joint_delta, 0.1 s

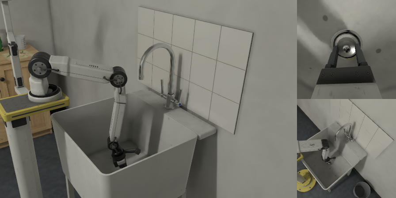R joints 26 97 93 0 -30 0, 421 -150 23, 31 -15 -94, -43 -90 0, 42. Camera -212 -1143 1004, 55 71 -43, 80 -60 3

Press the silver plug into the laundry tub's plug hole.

R500495507500498500500
